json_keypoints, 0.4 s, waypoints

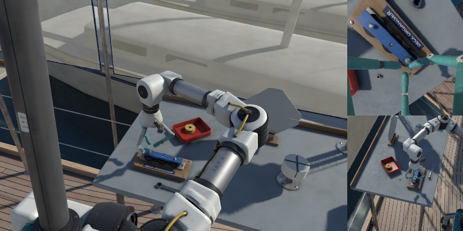R 548 -6 54, 0 1 -100, -25 97 1, 18, tips 0 -15 167, 13 8 167, -13 7 167. Camera -216 -291 855, 77 20 -61, 28 -96 4
{"arm": {"points": [548.6, -6.5, 174.1, 552.8, -23.7, 54.0, 543.3, 12.6, 54.3], "thumb": [0.0, -15.3, 166.7], "index": [13.2, 7.6, 166.9], "middle": [-13.2, 7.4, 166.6]}}

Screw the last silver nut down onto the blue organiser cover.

{"arm": {"points": [601.6, -9.6, 176.4, 619.1, -18.4, 56.3, 583.5, -0.2, 56.5], "thumb": [0.0, -16.4, 167.6], "index": [14.3, 8.3, 167.9], "middle": [-14.2, 8.4, 167.5]}}
